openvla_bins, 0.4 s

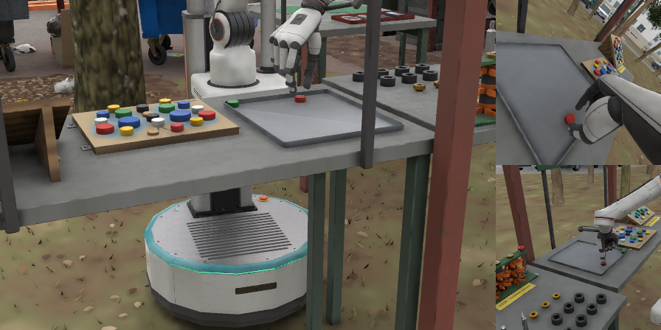R 137 -213 1790, 2 94 35, -67 27 -69, 21, tips 21 37 176, 22 96 178, 9 62 105, -14 57 94, -30 55 84. Camera 483, -1 -94 -35

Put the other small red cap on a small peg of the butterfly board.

130 137 131 128 128 128 40 128 128 128 128 128 128 128 128 128 128 128 128 128 128 128
